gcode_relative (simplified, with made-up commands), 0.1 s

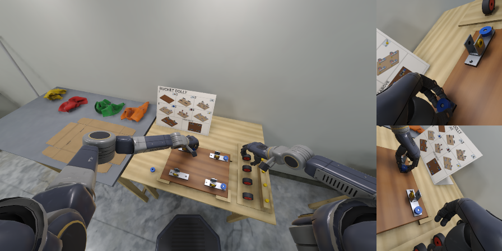R 409 -307 162, 1 0 -100, 91 42 0, 42, tips 15 18 124, 24 75 125, 6 75 125, -10 40 66, -21 39 60. L 530 -27 43, 1 0 -100, -72 69 0, 15, tips 25 -32 123, 26 -65 126, 4 -59 124, -10 -43 56, -22 -42 51. Base. Head 0 49. Camera 113 0 758, 66 0 -75, 0 -100 0

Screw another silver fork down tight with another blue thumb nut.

T1 G91 G1 X0.0 Y0.0 Z0.0 A0.0 B0.0 C0.0 S41.7
T2 G91 G1 X0.0 Y0.0 Z0.0 A0.0 B0.0 C0.0 S0.7
T2 M100 (thumb) 8.7 15.9 9.0
T2 M100 (index) 1.9 -11.5 4.9
T2 M100 (middle) -0.2 -4.3 2.1
